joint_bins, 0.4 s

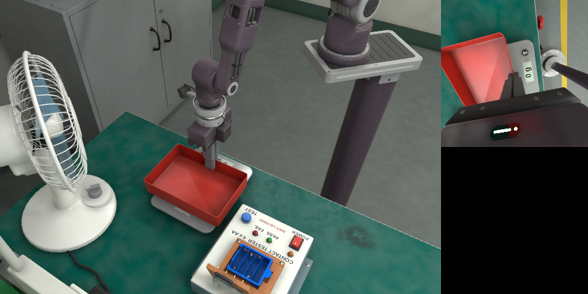R joints -25 54 2 108 -6 18 76, 480 133 54, 0 0 -100, -70 -71 0, 2. Camera 606 735 741, -17 -68 -72, -97 24 0

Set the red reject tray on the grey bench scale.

125 133 126 128 129 122 129 1
